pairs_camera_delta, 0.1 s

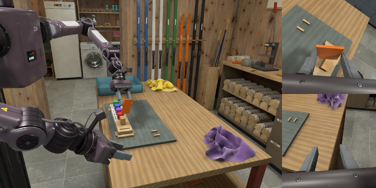R -55 178 596, 67 38 64, 55 31 -77, 45. L -77 45 973, 28 93 -26, -73 4 -68, 49. Base. Camera 1414, 1 -93 -36

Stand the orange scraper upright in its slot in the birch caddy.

R: position x=+0 y=+0 z=+0 | L: position x=-4 y=+11 z=-22 rotation rx=+3.2 ry=+15.6 rz=-2.8 grip=-10 | base forward=+0 left=+0 turn_left=+0.0
